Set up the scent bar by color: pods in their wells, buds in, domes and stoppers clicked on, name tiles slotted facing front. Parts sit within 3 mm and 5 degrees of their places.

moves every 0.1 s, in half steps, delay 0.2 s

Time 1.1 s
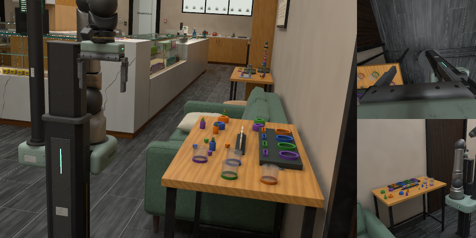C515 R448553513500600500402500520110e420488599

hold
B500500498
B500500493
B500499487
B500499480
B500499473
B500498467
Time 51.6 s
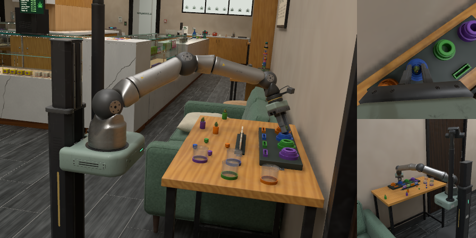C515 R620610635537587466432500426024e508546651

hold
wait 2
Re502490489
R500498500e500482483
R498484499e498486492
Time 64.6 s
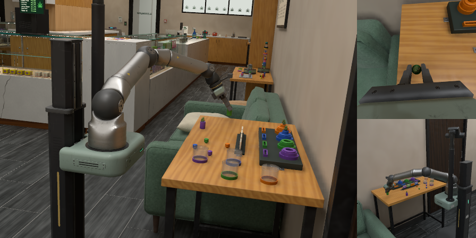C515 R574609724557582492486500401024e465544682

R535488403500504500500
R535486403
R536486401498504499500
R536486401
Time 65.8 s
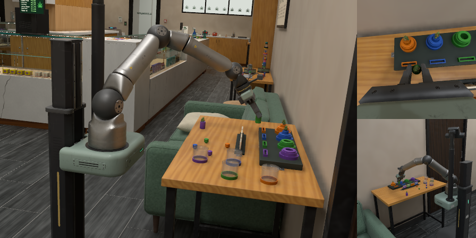C515 R597600659556582488480500402024e479520658

R533486402
R535488403500502500500
R535486403500502500500
R535486403500504500500
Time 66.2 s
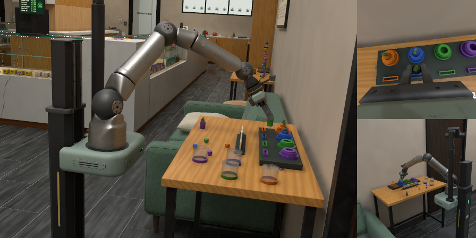C515 R604598637556582487477500403024e487517647

R534492404
R533500409500502500500
R525512432501502498500
R511530469
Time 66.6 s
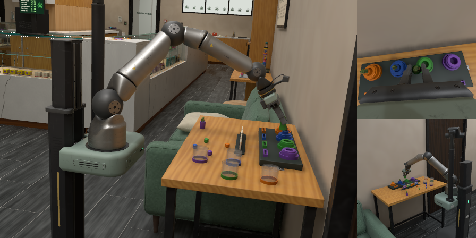C515 R613596613555582486475500403024e497516633

R502530494
R499518502
R499506502
hold
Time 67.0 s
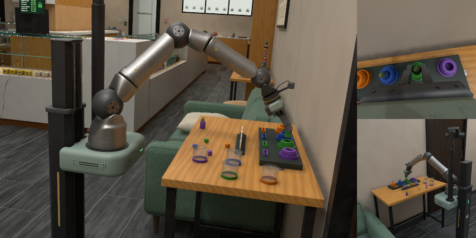C515 R614601609556582486475500403024e499517629

hold
R500500500
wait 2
R500510500499500502500
R502520501
R502522501
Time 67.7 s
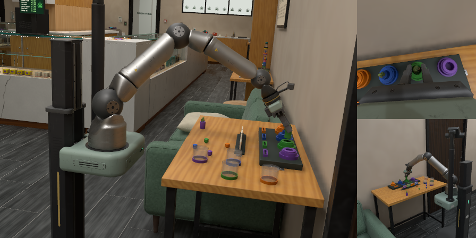C515 R614601609556582486475500403024e500518630

R500520500
R500520500
R500518500
R500516500
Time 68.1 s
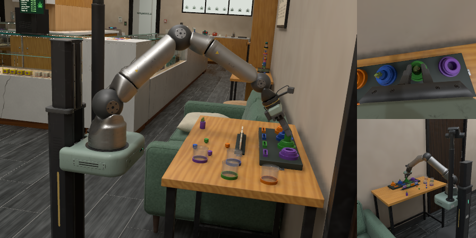C515 R615606609555582485475500403024e502519630

R500514500
R500510500
hold
hold
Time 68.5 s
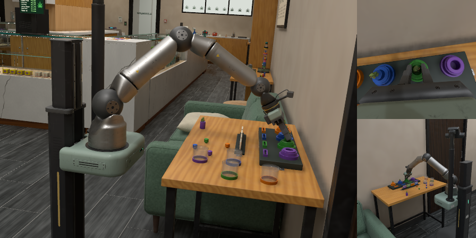C515 R615610609555582485475500403024e503520630

hold
hold
R500500500500500500517
hold
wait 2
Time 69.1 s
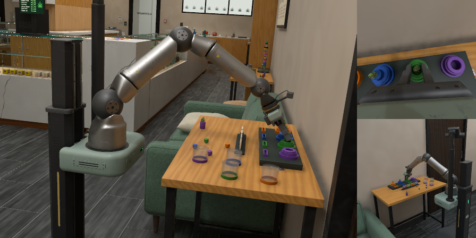C515 R615610609555582485475500403041e503520630

R500490500
R497472501
R482464516
R456466543501502503500
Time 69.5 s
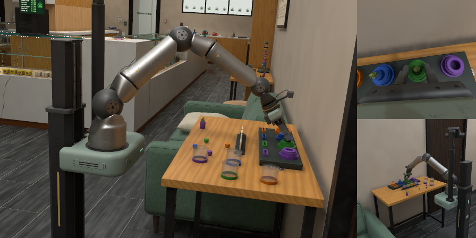C515 R614607609555582485475500403041e501519630

R435476562501502506500
R425488570501502506500
R424496572501502506500
R425498575
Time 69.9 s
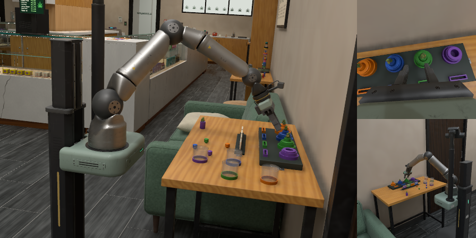C515 R602602621553584486474500404041e490513637

R423498573499502504500
R423498573501502506500
R423498573501502506500
R423496573501502506500
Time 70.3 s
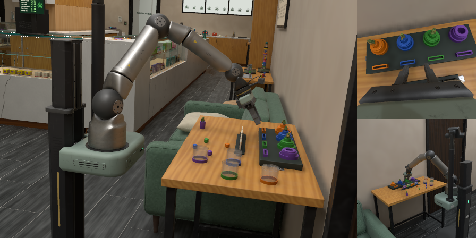C515 R585601638550585486473500404041e475509646

R423496573501502506500
R424498572501502506500
R423498573501502506500
R423498573501502506500
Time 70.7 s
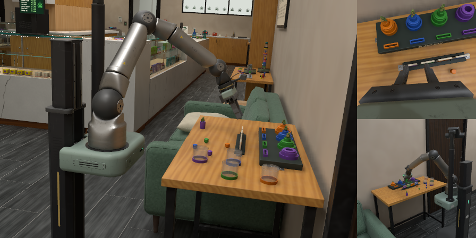C515 R568600654547587486471500404041e461507652

R423498573502502504500
R425498575501502506500
R423498573501502506500
R424498572501502506500
